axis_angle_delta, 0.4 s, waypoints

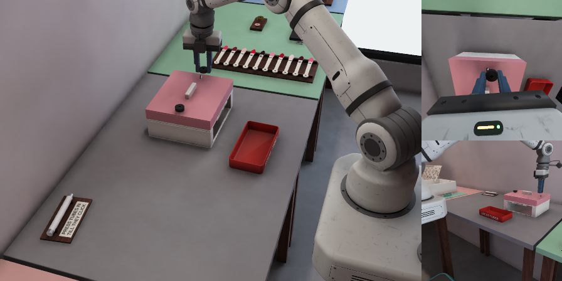R 624 -388 145, 0 0 -100, -99 -15 0, 25. Base. Camera 119 924 992, 27 -73 -63, -94 -33 -2

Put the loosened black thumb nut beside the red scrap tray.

position: -8.8 1.0 -0.2; rotation: 0.00 0.00 -1.00 45.5; gripper: 0.0
base: 0.0 0.0 0.0
